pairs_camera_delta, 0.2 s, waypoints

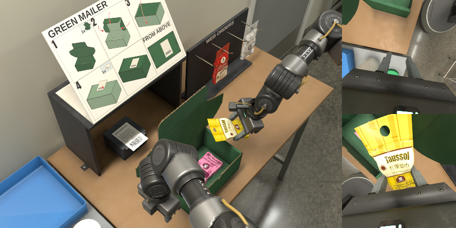R 215 52 1304, -39 48 78, -29 -87 39, 59. L -26 270 1042, 5 61 79, 73 52 -44, 40. Base. Camera 1190, 0 -64 -76

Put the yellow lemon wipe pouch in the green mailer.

R: position x=-30 y=+24 z=-7 rotation rx=+0.0 ry=+2.6 rz=-11.0 grip=-2 | L: position x=+0 y=+0 z=+0 | base forward=+0 left=+0 turn_left=+0.0
